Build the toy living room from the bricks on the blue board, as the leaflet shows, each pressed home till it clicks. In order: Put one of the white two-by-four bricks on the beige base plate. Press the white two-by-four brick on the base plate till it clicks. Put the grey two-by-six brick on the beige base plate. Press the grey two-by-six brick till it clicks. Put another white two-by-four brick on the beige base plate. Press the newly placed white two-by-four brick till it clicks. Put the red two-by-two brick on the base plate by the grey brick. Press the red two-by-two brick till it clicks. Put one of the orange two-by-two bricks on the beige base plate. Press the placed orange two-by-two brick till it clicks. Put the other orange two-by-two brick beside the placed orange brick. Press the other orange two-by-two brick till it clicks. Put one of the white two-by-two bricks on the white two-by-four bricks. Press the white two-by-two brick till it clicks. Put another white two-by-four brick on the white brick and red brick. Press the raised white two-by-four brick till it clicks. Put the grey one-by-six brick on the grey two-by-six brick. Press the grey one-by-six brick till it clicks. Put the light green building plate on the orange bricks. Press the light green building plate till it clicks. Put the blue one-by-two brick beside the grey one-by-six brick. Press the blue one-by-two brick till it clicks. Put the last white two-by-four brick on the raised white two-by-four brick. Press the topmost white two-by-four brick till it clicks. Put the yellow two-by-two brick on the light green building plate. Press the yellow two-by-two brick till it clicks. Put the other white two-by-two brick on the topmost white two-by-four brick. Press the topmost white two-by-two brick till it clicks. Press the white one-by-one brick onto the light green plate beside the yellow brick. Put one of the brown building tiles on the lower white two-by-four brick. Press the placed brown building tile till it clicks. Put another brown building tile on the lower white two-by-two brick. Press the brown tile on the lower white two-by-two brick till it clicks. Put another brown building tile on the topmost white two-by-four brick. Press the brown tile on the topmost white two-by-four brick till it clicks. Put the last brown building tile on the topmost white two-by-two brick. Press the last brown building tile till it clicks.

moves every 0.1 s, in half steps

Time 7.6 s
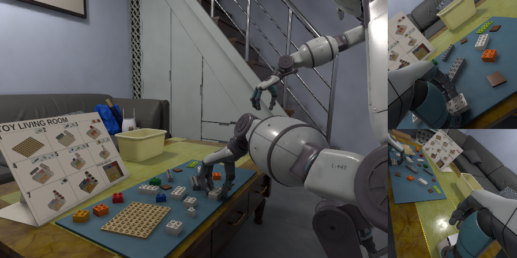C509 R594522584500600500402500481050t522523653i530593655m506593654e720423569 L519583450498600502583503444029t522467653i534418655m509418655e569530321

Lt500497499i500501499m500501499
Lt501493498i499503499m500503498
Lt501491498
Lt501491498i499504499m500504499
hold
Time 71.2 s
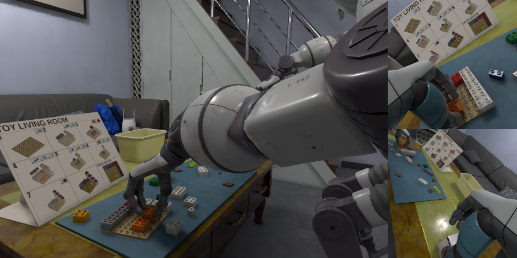C509 R594522584500600500402500481050t522523653i530593655m506593654e720423569 L470579408498600500595502469027t522467653i534419655m509419654e542496296

L496500501508504501500e499486488
L497502500
L500506500503500500500
L500508500
L500508500
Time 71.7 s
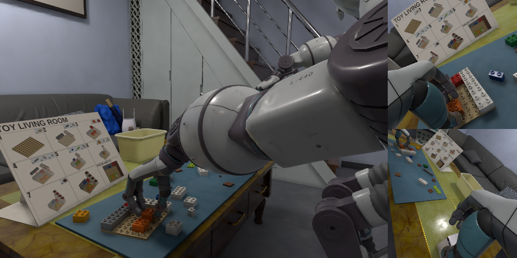C509 R594522584500600500402500481050t522523653i530593655m506593654e720423569 L470580408497600504595504468027t522466653i534419655m509419654e543495295

L501506502
L502506503
L498506501
L494506499
L499506496
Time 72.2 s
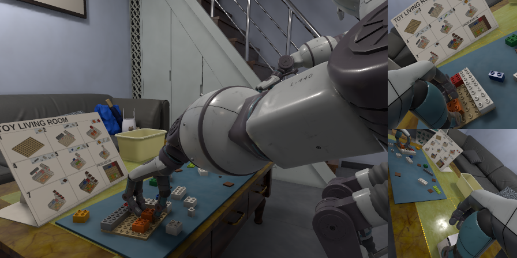C509 R594522584500600500402500481050t522523653i530593655m506593654e720423569 L469580408497600504595504468027t522467653i534419655m509419654e543496296

L504506495
L508506497
L508506501t500493499i499504499m500503499
L504506502t500498500i500501500m500501500
L498506501t500501500i500499500m500499500
